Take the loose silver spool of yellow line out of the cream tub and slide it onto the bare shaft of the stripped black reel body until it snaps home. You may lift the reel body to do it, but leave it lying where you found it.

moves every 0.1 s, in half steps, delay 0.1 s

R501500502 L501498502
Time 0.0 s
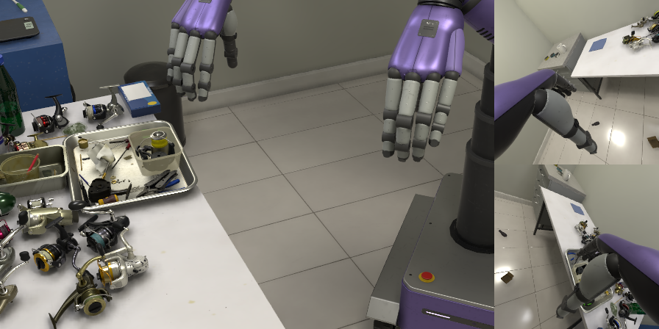C531 R469712705500600500460500409168t526482716i537682718m507683719r478684713l451681680e512549815 L571693600500600500540500592168t526518716i537318718m507317719r478316713l451319680e686683610

Ri499500500m500497500
Ri496500500m500466497r500482502l500496502
Ri493500499m501423474r501428488l503461511
Ri492500499m503408433r503399448l510407492
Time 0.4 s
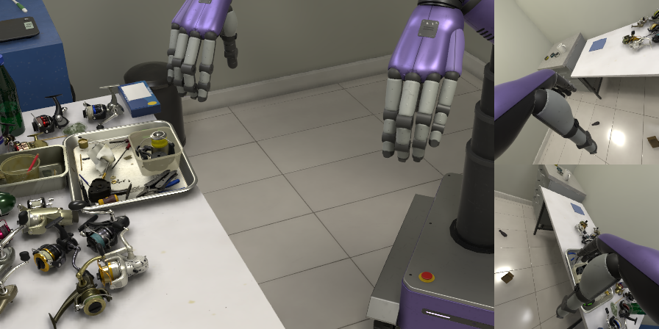C531 R469712705500600500460500409162t526482716i534682718m507657717r478669714l451676682e512549814 L571693600500600500540500591168t526518716i537318718m507317719r478316713l451319680e686683610

Ri494501499m503438427r504418408l513397443
R501498502m503476451r504465428l508439421
Ri499500500r501494468l502486442
Rm500499490l500501480
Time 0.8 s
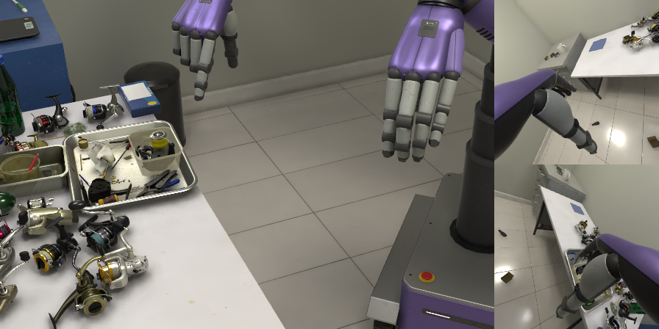C531 R469712705500600500459500409122t526481716i527683717m511576639r482569624l463565619e512549814 L571693600500600500540500591168t526518716i537318718m507317719r478316713l451319680e686683610

Rm500500493r500500496l501500496
Rl501500497
Rm500500498r500500496
Rr500500497l501501498
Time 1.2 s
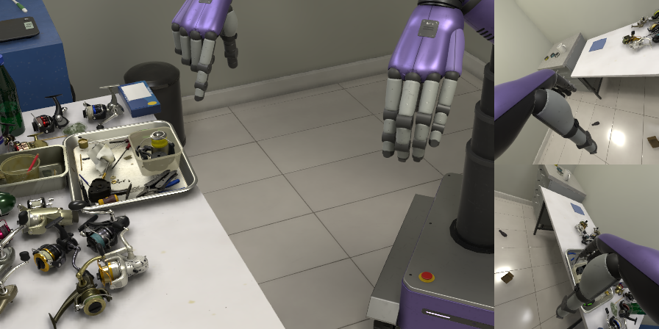C531 R469712705500600500460500409122t526481716i527683717m511576631r483569619l463566607e512549814 L571693600500600500540500591168t526518716i537318718m507317719r478316713l451319680e686683610

Rr500501497l500501498
hold
Rl500501499
hold
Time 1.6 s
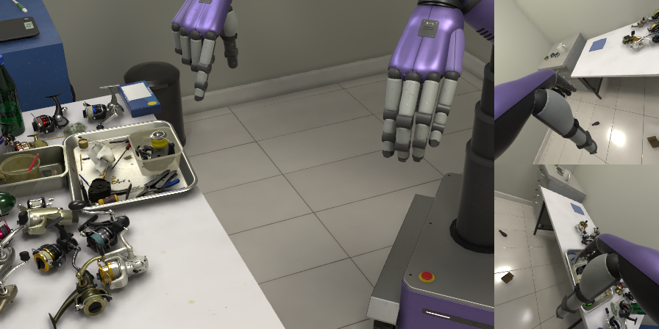C531 R469712705500600500460500409122t526481716i527683717m511576630r483570616l463568605e512549814 L571693600500600500540500591168t526518716i537318718m507317719r478316713l451319680e686683610

hold
hold
hold
hold
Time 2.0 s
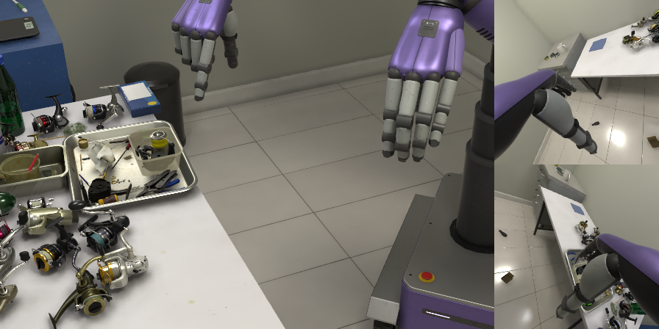C531 R469712705500600500460500409122t526481716i527683717m511576630r483570616l463568605e512549814 L571693600500600500540500591168t526518716i537318718m507317719r478316713l451319680e686683610

hold
hold
hold
hold
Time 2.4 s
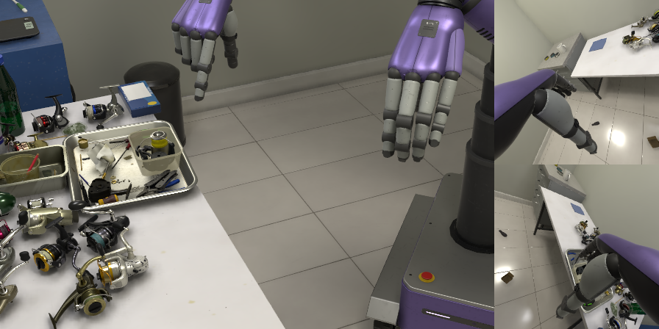C531 R469712705500600500460500409122t526481716i527683717m511576630r483570616l463568605e512549814 L571693600500600500540500591168t526518716i537318718m507317719r478316713l451319680e686683610

hold
hold
hold
hold
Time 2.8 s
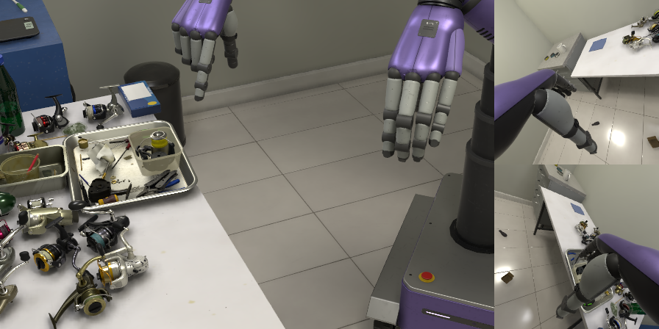C531 R469712705500600500460500409122t526481716i527683717m511576630r483570616l463568605e512549814 L571693600500600500540500591168t526518716i537318718m507317719r478316713l451319680e686683610

hold
hold
hold
hold
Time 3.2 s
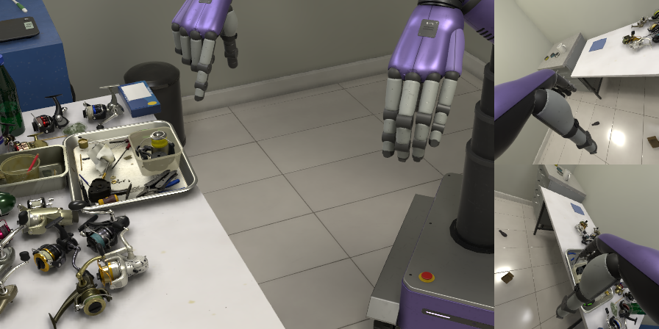C531 R469712705500600500460500409122t526481716i527683717m511576630r483570616l463568605e512549814 L571693600500600500540500591168t526518716i537318718m507317719r478316713l451319680e686683610

hold
hold
hold
hold
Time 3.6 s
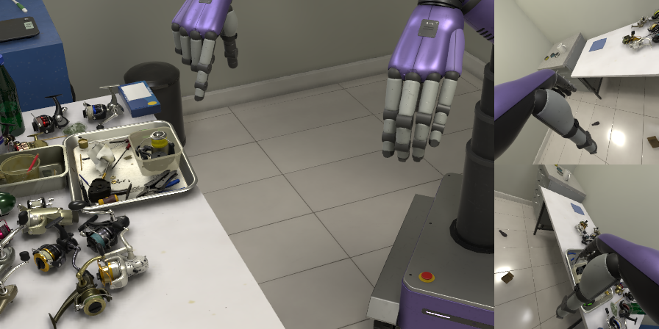C531 R469712705500600500460500409122t526481716i527683717m511576630r483570616l463568605e512549814 L571693600500600500540500591168t526518716i537318718m507317719r478316713l451319680e686683610

hold
hold
hold
hold
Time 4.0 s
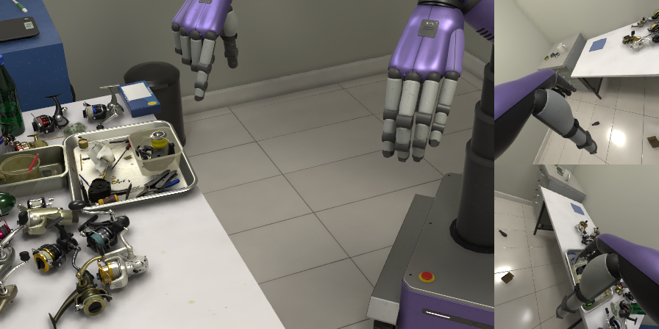C531 R469712705500600500460500409122t526481716i527683717m511576630r483570616l463568605e512549814 L571693600500600500540500591168t526518716i537318718m507317719r478316713l451319680e686683610

hold
hold
hold
hold
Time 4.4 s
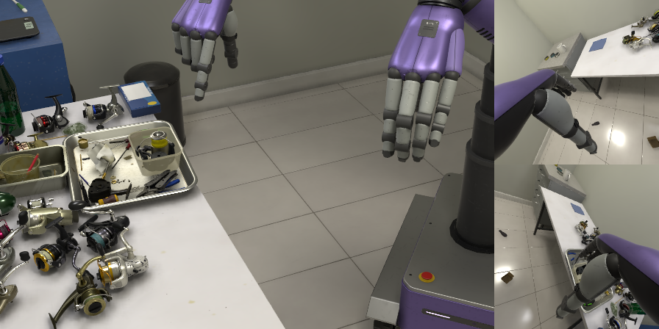C531 R469712705500600500460500409122t526481716i527683717m511576630r483570616l463568605e512549814 L571693600500600500540500591168t526518716i537318718m507317719r478316713l451319680e686683610

hold
hold
hold
hold
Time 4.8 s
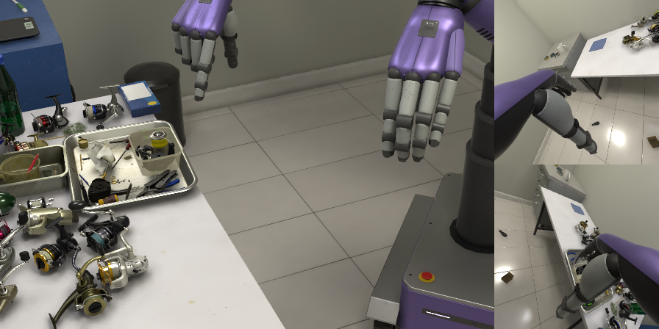C531 R469712705500600500460500409122t526481716i527683717m511576630r483570616l463568605e512549814 L571693600500600500540500591168t526518716i537318718m507317719r478316713l451319680e686683610

hold
hold
hold
hold
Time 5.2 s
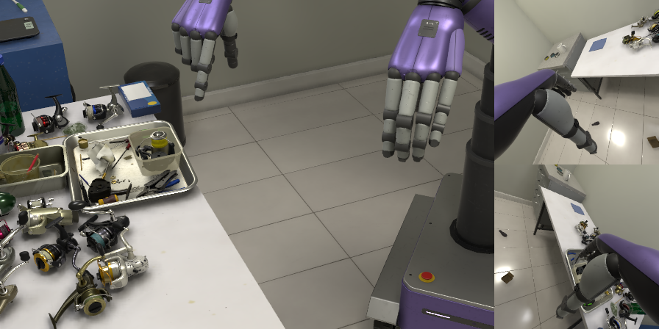C531 R469712705500600500460500409122t526481716i527683717m511576630r483570616l463568605e512549814 L571693600500600500540500591168t526518716i537318718m507317719r478316713l451319680e686683610

hold
hold
hold
hold
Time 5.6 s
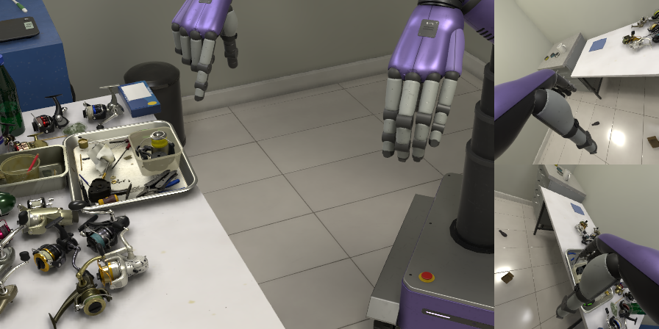C531 R469712705500600500460500409122t526481716i527683717m511576630r483570616l463568605e512549814 L571693600500600500540500591168t526518716i537318718m507317719r478316713l451319680e686683610

hold
hold
hold
hold
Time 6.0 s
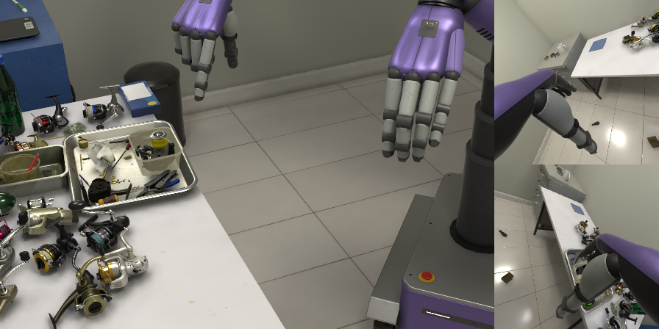C531 R469712705500600500460500409122t526481716i527683717m511576630r483570616l463568605e512549814 L571693600500600500540500591168t526518716i537318718m507317719r478316713l451319680e686683610

hold
hold
hold
hold
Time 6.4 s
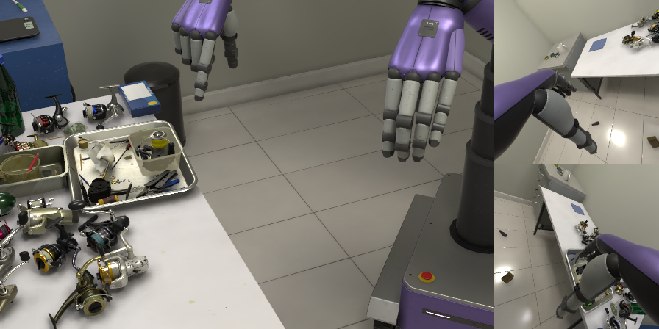C531 R469712705500600500460500409122t526481716i527683717m511576630r483570616l463568605e512549814 L571693600500600500540500591168t526518716i537318718m507317719r478316713l451319680e686683610

hold
hold
hold
hold
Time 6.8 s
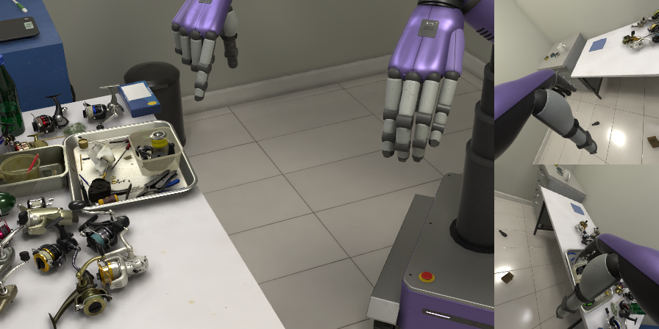C531 R469712705500600500460500409122t526481716i527683717m511576630r483570616l463568605e512549814 L571693600500600500540500591168t526518716i537318718m507317719r478316713l451319680e686683610

hold
hold
hold
hold
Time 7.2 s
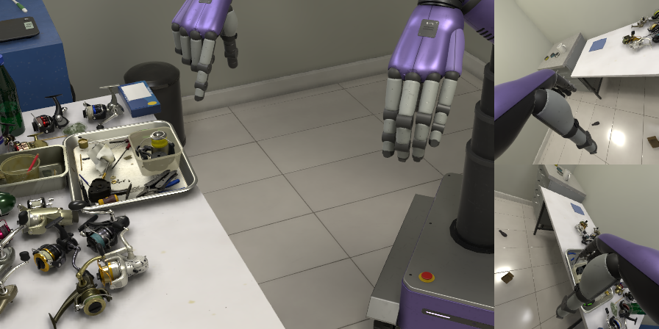C531 R469712705500600500460500409122t526481716i527683717m511576630r483570616l463568605e512549814 L571693600500600500540500591168t526518716i537318718m507317719r478316713l451319680e686683610

hold
hold
hold
hold
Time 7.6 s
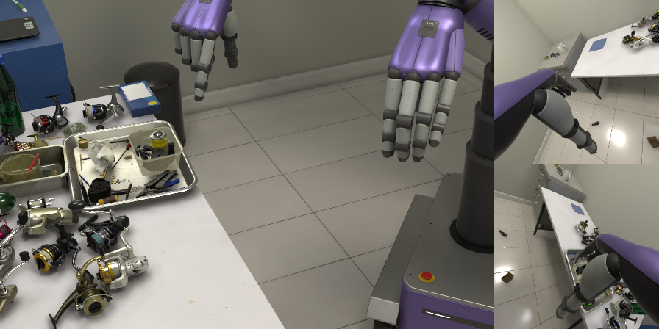C531 R469712705500600500460500409122t526481716i527683717m511576630r483570616l463568605e512549814 L571693600500600500540500591168t526518716i537318718m507317719r478316713l451319680e686683610

hold
hold
hold
hold
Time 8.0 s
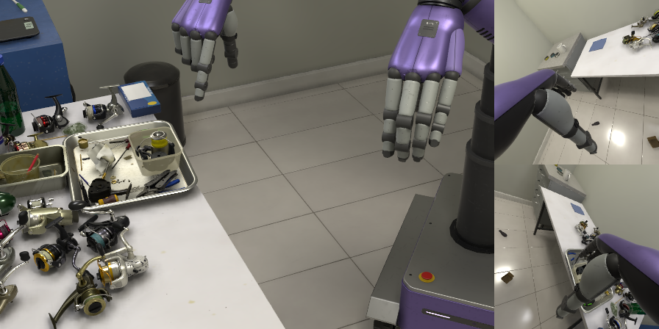C531 R469712705500600500460500409122t526481716i527683717m511576630r483570616l463568605e512549814 L571693600500600500540500591168t526518716i537318718m507317719r478316713l451319680e686683610

hold
hold
hold
hold
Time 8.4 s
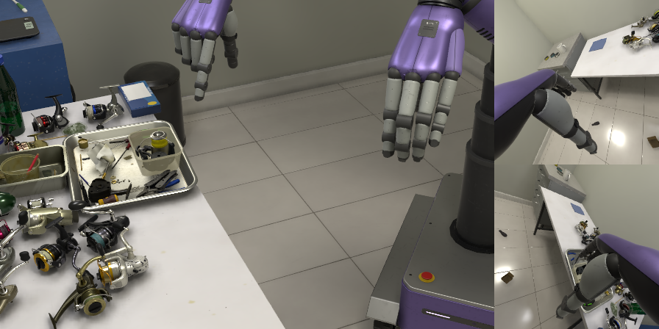C531 R469712705500600500460500409122t526481716i527683717m511576630r483570616l463568605e512549814 L571693600500600500540500591168t526518716i537318718m507317719r478316713l451319680e686683610

hold
hold
hold
Li501500500r500511502l500502501
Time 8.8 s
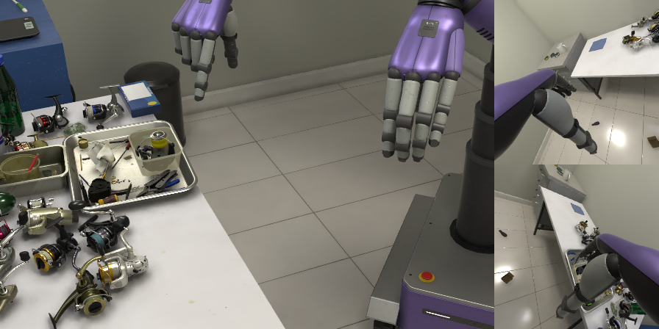C531 R469712705500600500460500409122t526481716i527683717m511576630r483570616l463568605e512549814 L571693600500600500540500591168t526518716i537318718m507317719r478316713l451319680e686683610

Li503500500m502500500r500556495l503531511
Li504500500m503500500r503605452l509584499
Lm503500500r504590417l512605453
Lm502500500r504544422l508569417
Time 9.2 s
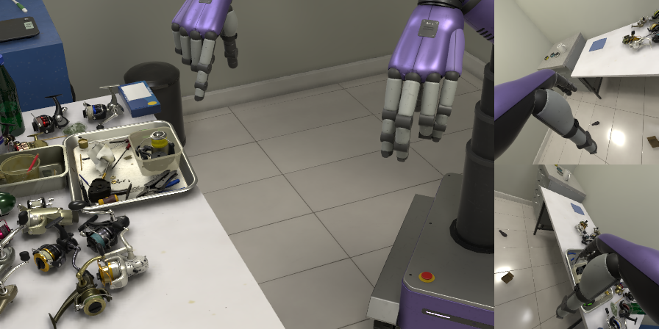C531 R469712705500600500460500409122t526481716i527683717m511576630r483570616l463568605e512549814 L571693600500600500540500592168t526518716i540318718m509317719r479410682l457389686e685683610

Lr502508461l504521438
Lr501501490l500500475
Lr500500496l501500496
Rt500501500i500496501 Lt500499500i501502501m500501500r500499492l500498493
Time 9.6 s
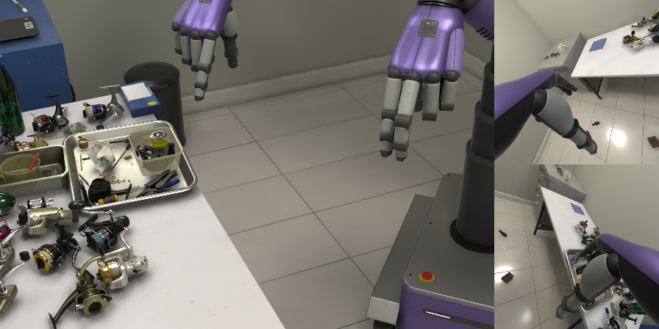C531 R469712705500600500460500409122t526481716i527683717m511576630r483570616l463568605e512549814 L571693600500600500540500592168t526519716i541318718m511317719r483431623l463434610e685683610

R484502489499510502500t500509501i500484502 L490498506498508506500t500491502i501512501m500509500r500499493e515502490
R459510468501524504500t500513502i500482502 L473496509494520513500t500486502i500514501m500512500l500499497e536498477
R441516452501534504500t500516501i500486501 L457496511493526519500t500487501i500511499m500512500e549494468
R436516447500536506500t500513500i500488500 L453498512493528523500t500492500i500510499m500512500e553494467
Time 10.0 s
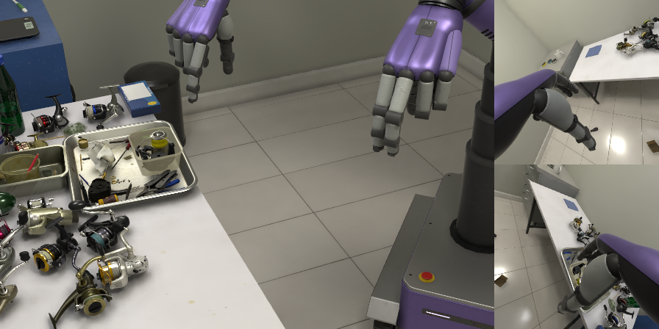C531 R463714700499600501449500414102t526492718i527665720m511576630r483570616l463568605e509551812 L567693601495600497549505587153t526509718i541332720m511328719r483430616l463432604e688682608

R436514447500534508500t500510500i500489500 L455498512495528524500i500512500m500512500e553510475
R437514449499534510500t500511500i500490500 L456494515495528526500i500513500m500512500e547530486
R438514447497534510500t500512500i500489500 L454494514496528528500t500496498i500513500m500512500e543544495
R436516447495534511500t500510500i500496500e423582447 L453500512496528528500t500490500i500513500m500512500
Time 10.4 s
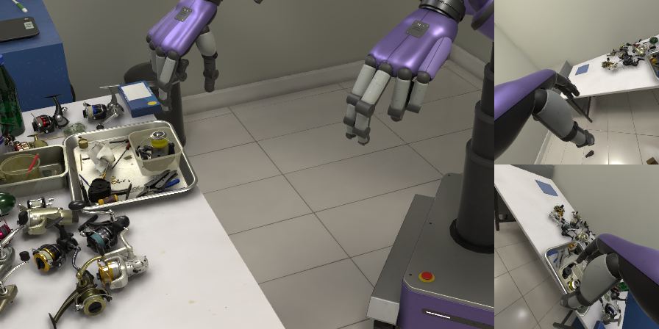C531 R449718689497600504428501431079t527509718i527651720m511576630r483570616l463568605e500555797 L556692603479598494564518575131t526502718i541347719m511343719r483430616l463432605e696681603

R435514444497534512500t500509500i500496500e420590451 L453498512494528527500t500488500i500513500m500512500
R436516447497534510500t500502500i500496500m500500499r500500499l501500499e423596443 L453498514494526529500t500488500i500512500m500512500
R438516447497534510500t500511500i500485499m500500495r500501495l501501496e428598440 L455498512496524530500t500489500i500512500m500512500
R439516450495532509500t500502500i500498500m501500500r500500499l500500499e439592431 L459502507496522530500t500489500i500512500m500512500
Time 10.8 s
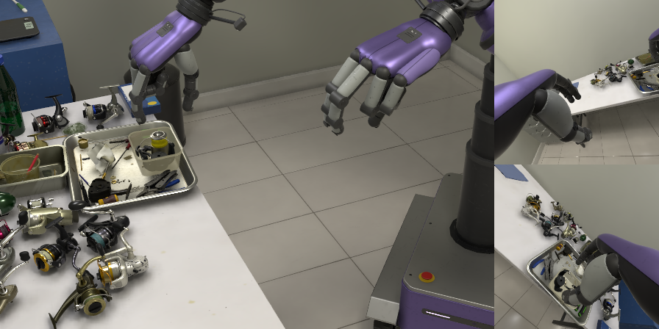C531 R435721677494600507412498453066t527518718i527643720m511576629r483570615l463568604e488568787 L544692606463593496574533559099t527487718i541364719m511359719r483430616l463432605e703688603

R441514452495532509500i500505500m500500502r500500501l500500501e462564406 L458500509496522530500t500489500i500512500m500512500
R439514452495530509500e482542379 L460500509493522531500t500489500i500504500m500512500
R440514448497530510500 L462500508493520531500t500489500i500504500m500505500
R439514445497532510500 L463502506495520534500t500489500m500505500
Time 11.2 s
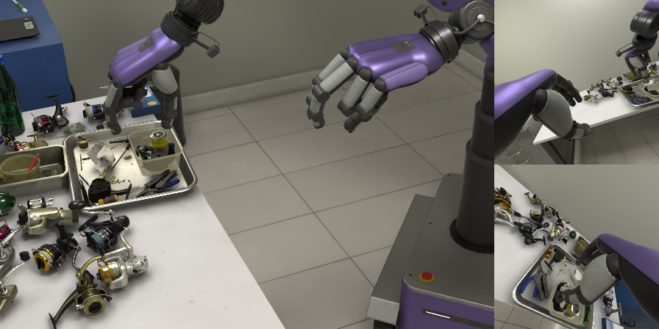C531 R422725667492599510403494477064t527520718i527644719m511576630r483570615l463569604e481579771 L534692607447584499576549543071t527473718i542376719m511375719r483430616l463432605e708696604

R437516445497534512500 L462504510496520536500t500488500
R438518447497534512500 L464504509496518536500t500499500m500502500
R448522450497528510500 L469504508494516536500t500491498i499505499m500505498r500499497l501499497
R464528465497518510500e499574406 L471504506494512538500t500495500i500500501m501500500r499500500l501500500
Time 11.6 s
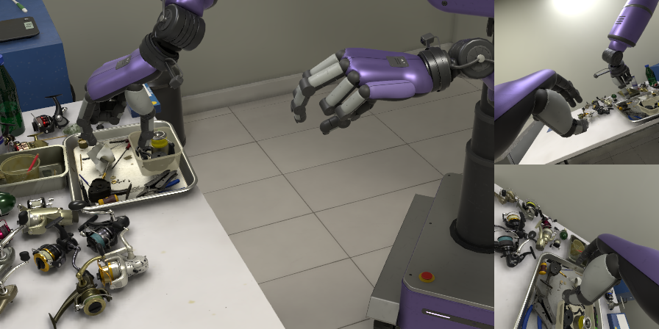C531 R408729655491599513401490503064t527520718i527645719m511576630r483570615l463569604e482586747 L524691609430571505569566529059t527463718i541378719m511378719r483430616l463432604e713704607

R478536481497508510500e492572440 L473506507495510538500t500490499i500503500m500503500r500500498l501500499
R489542495496502507500e492562454 L473508507495510538500t500502501i500498500m500498501r500500501l500501501
R494544498 L476506506495508538500t499502501r500500501l500500501
R499546502 L481510507495506538500
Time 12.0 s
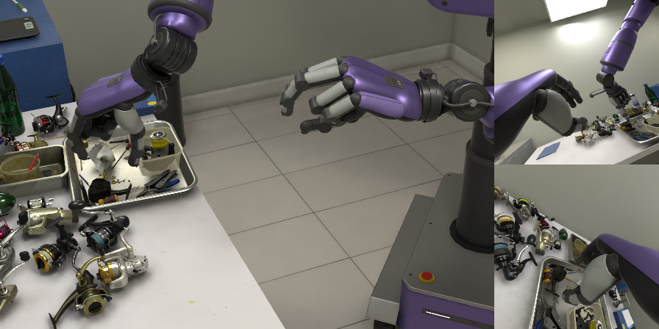C531 R404738651489598514401488511064t527520718i527645719m511576630r483570615l463569604e481596736 L517691610414551509551584519051t527457717i541380719m511380719r483430615l463432604e714711611

R501540502 L483510508494504538500
R501520502 L483510508494500536500
L484510506494498536500
L487510509494498536500
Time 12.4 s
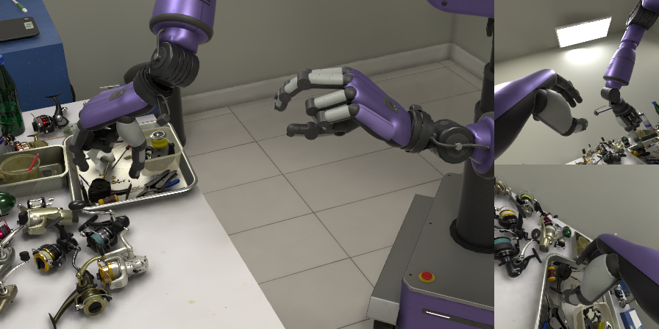C531 R404745651488598513401487510064t527520718i527645719m511576630r483570615l463569604e480601734 L513691611404527510528595513054t526458718i541379719m511379719r483430616l462432604e711718618

L490510507493496533500e442514544
L490512507493494531500e439504539
L492510506493492533500e431492537
L494508507491490533500e426482535
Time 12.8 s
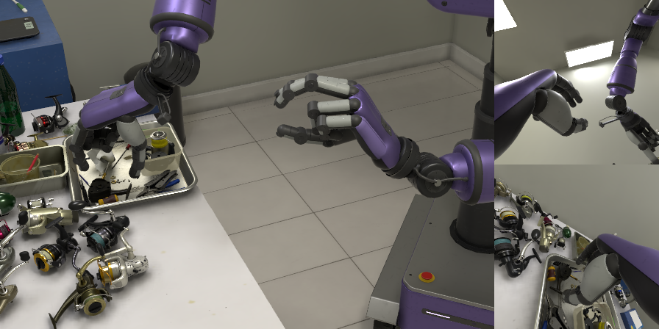C531 R404745651488599512401487510064t527520718i527645719m511576630r483570615l463569604e480601734 L511691611400500506501600507054t526458718i541379719m511379719r483430616l462432604e701723628

L496506507493490525500e431478530
L496504507497494512500e456482517
L496500505e478486504
Le490488497
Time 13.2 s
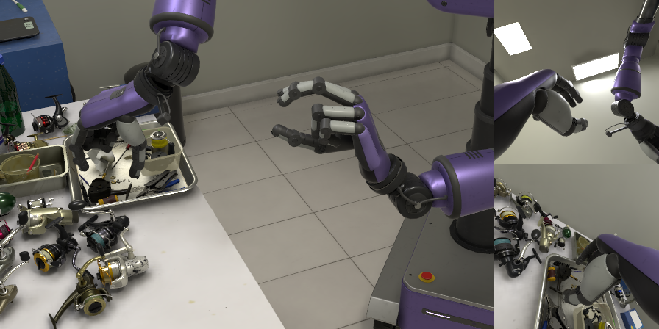C531 R404745651488599512401487510064t527520718i527645719m511576630r483570615l463569604e480601734 L510692612401483501483599502054t526458718i541379719m511379719r483430616l462432604e690722634

hold
hold
R501498504
R500496506 L503498505
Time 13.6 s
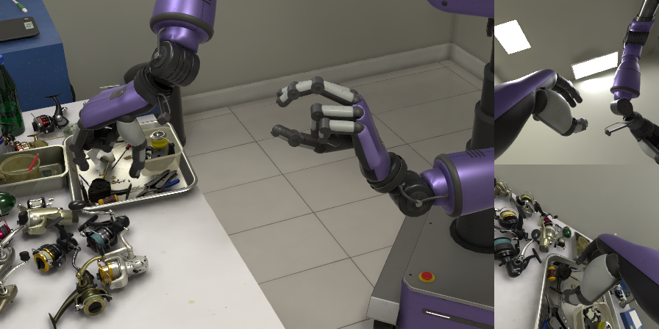C531 R404744651488598513401487510064t527520718i527645719m511576630r483570615l463569604e480601734 L510692612401485501485599503054t526458718i541379719m511379719r483430616l462432604e691722633

R500494506
hold
hold
hold
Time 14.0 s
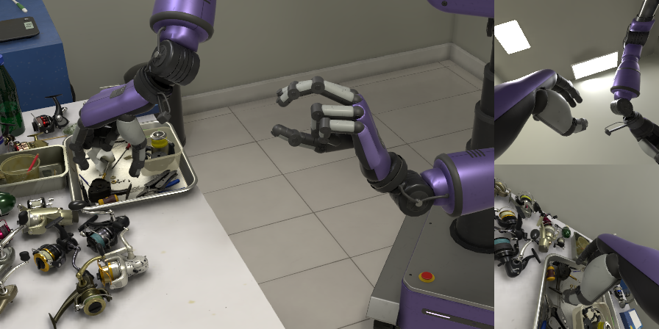C531 R404744652488598512401487510064t527520718i527645719m511576630r483570615l463569604e480600735 L510692612401485501485599503054t526458718i541379719m511379719r483430616l462432604e691722633

R501520502500502500500
R503540503
R501548502
R499536502499500502500
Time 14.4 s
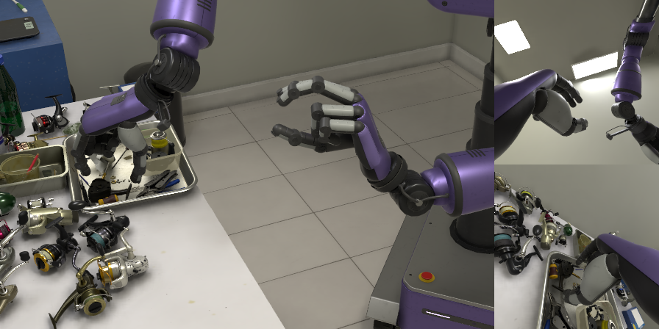C531 R404750651489598513401487511064t527520718i527645719m511576630r483570615l463569604e480603733 L510692612401486501486599503054t526458718i541379719m511379719r483430616l462432604e691722633

R501524502
R503520503
R501514502
hold
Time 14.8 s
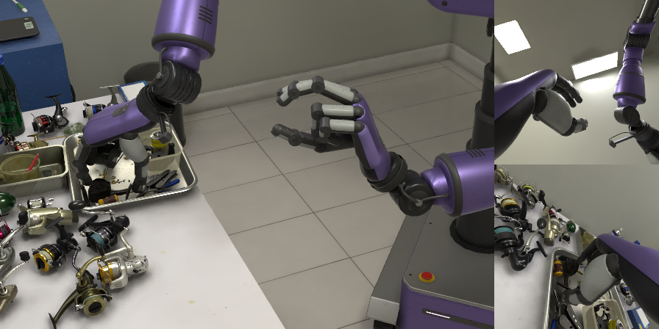C531 R404756651488598513401487511064t526520718i527645719m511576630r483570615l463569604e480607730 L510692612401485501485599502054t526458718i541379719m511379719r483430616l462432604e691722633

hold
R501502504t501499500
L501498502
R499502504t501505500i500495500
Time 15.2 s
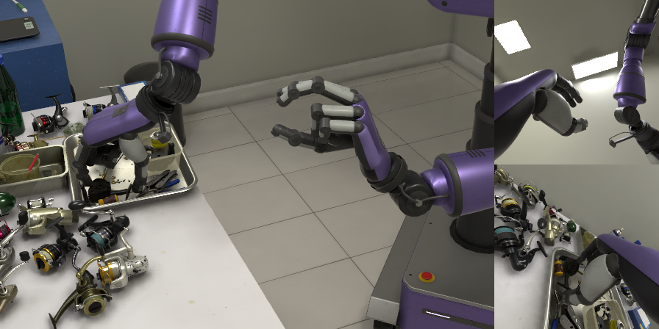C531 R404756651489599513401487511064t526520718i527645719m511576630r483570615l463569604e479608730 L510692612401485501485599503054t526458718i541379719m511379719r483430616l462432604e691722634

R495502505
R490502506i500501500
Rt501500500i499500500
Rt501512499i501488499m500500497r500501498l501500498
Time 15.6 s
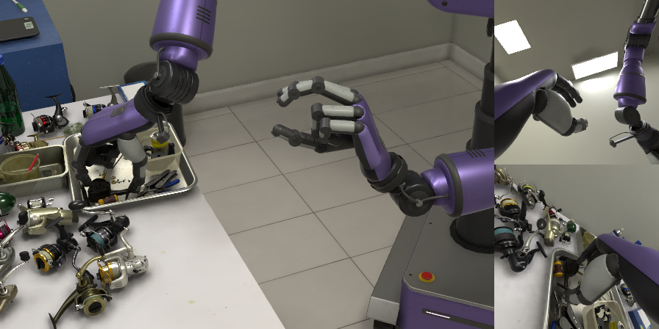C531 R403756651489599513401488511062t526522718i526643719m511576630r483570615l463569604e479608730 L510692612401485501485599503054t526458718i541379719m511379719r483430616l462432604e691722633

R501502504t502524498i502475498m500499494r500500495l501501496
R503502503t502532496i503470496r500500495l501501495
Rm500500494r500500495l501501496
Rt503532495i503469495m501500494r500501495l501501496
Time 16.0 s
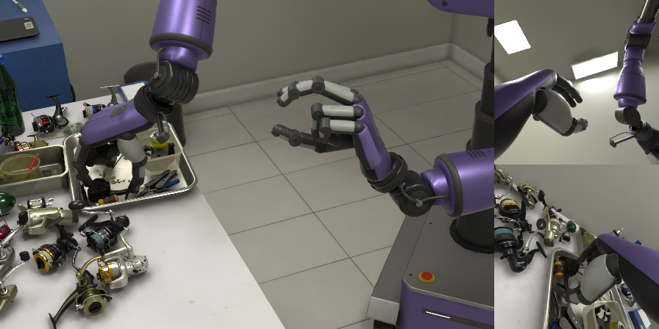C531 R403756651489599513401487511057t526524718i527640719m511575624r483570610l463570599e479608730 L510692612401485501485599503054t526458718i541379719m511379719r483430616l462432604e691722633

R503502505m501500495r500501495l501501496
Rm500500495r500501495l500501496
R501502504i502468495m500500495r499501495l500501496
Rm500500495r499501495l500501496
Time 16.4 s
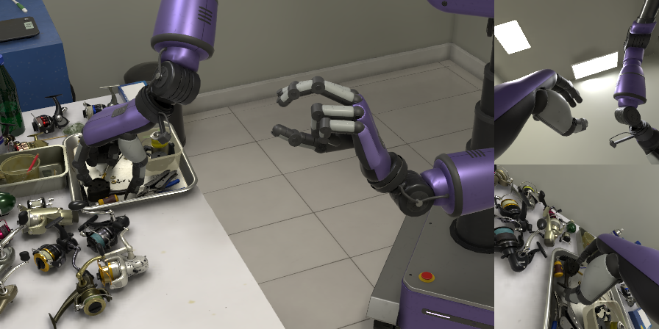C531 R403756651488598513401486511056t527526717i527639719m511576616r483571604l463571594e479608730 L510692612401485501485599503054t526458718i541379719m511379719r483430616l462432604e691722633

Rm500501496r499501496l500501496
Rm500502497r500502497l500501497
hold
Rm500502498r499503499
